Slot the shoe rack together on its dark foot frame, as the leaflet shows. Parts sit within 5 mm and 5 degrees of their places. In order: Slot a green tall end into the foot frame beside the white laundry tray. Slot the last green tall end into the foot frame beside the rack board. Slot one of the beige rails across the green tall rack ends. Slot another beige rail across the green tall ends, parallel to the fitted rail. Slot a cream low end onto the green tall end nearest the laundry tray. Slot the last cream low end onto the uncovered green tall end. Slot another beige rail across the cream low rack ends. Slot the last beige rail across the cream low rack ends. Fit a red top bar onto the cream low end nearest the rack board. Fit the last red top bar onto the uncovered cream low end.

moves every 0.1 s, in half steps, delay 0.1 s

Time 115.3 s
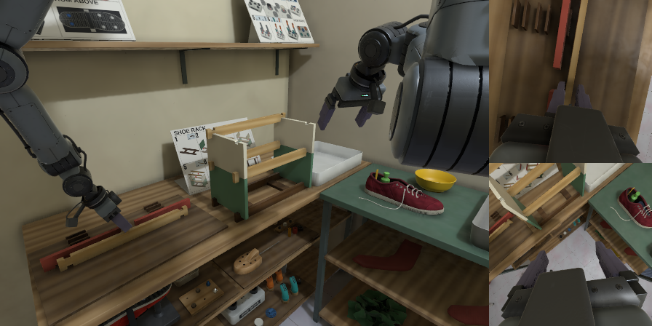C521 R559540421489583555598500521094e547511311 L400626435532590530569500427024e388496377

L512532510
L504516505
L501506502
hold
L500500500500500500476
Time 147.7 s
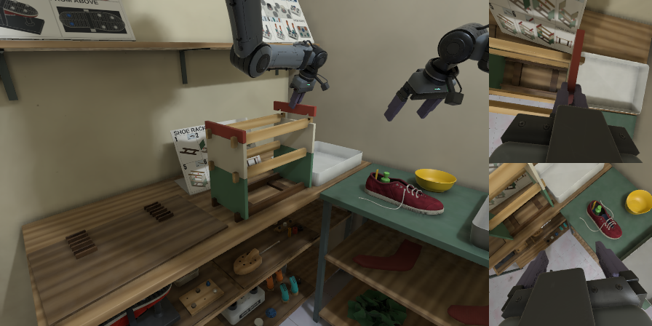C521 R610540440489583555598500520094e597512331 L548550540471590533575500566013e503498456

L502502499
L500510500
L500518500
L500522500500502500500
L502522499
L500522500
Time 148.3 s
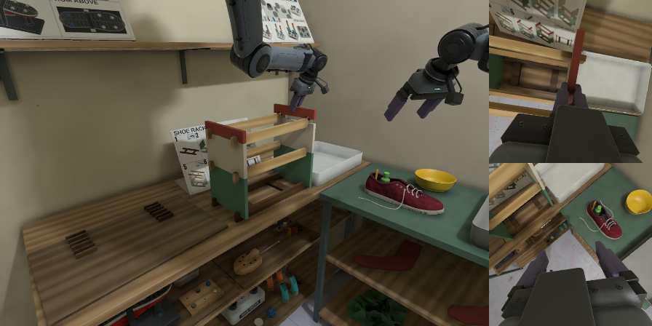C521 R610540440489583555598500520094e597512331 L548553540471590533575500566013e503498456

L500518500
L500510500
L500504500
hold
hold
L500502500500500500523
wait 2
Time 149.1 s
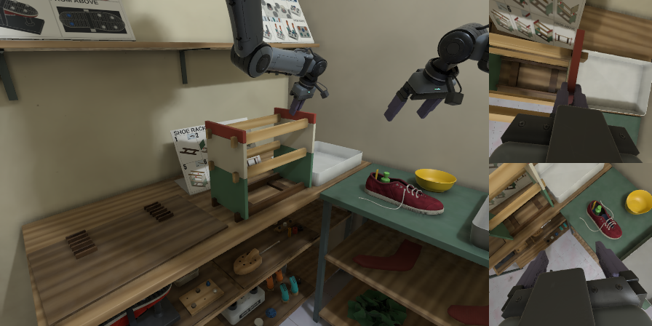C521 R610540440489583555598500520094e597512331 L548557540471590533576500565013e504497456

hold
hold
L500500500
L500490500
L500470500
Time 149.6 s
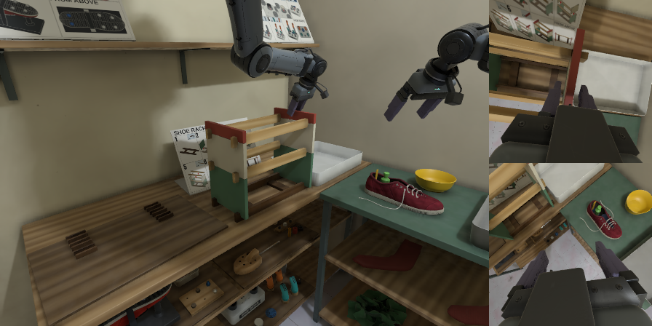C521 R610540440489583555598500520094e597512331 L548557540471590533576500565036e504497456

L501452497500500500540
L504444494500500500540
L513442484498500501540
L525444471498500501540
L528456466500498500540
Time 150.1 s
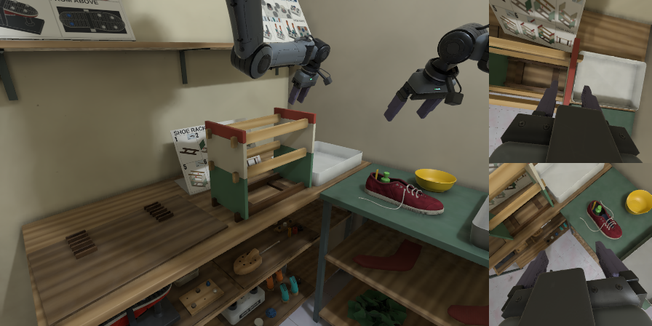C521 R610540440489583555598500520094e597512331 L551543537471590533576500565054e504498455

L524472472500498500532
L515486484
L508494493
hold
hold
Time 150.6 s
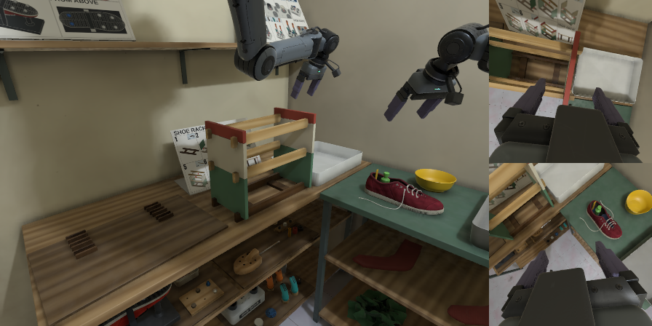C521 R610540440489583555598500520094e597512331 L555537532471590533575500566094e506500453

hold
L500500500
hold
hold
hold
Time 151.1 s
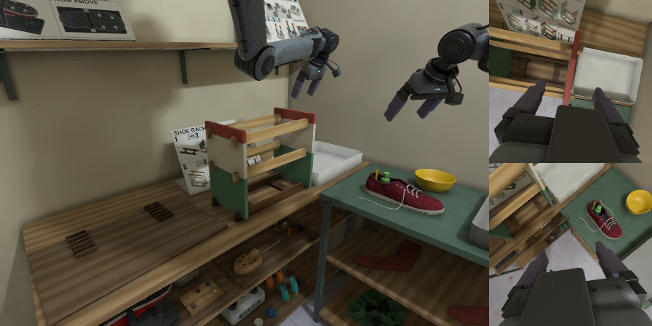C521 R610540440489583555598500520094e597512331 L555537532471590533575500566094e506500453

hold
hold
hold
hold
hold
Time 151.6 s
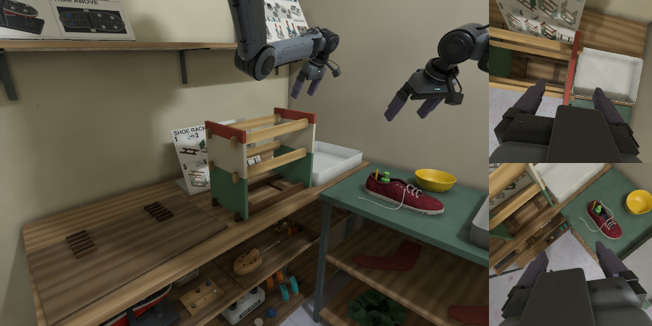C521 R610540440489583555598500520094e597512331 L555537532471590533575500566094e506500453

done
